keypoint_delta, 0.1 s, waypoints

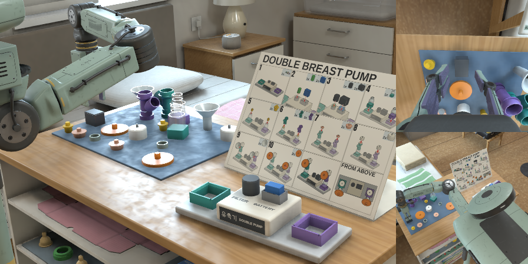R -345 543 1771, 0 100 0, 71 0 70, 56. Base. Camera 634, -2 35 93, 100 5 0

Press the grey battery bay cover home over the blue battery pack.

R500520500 B500500500
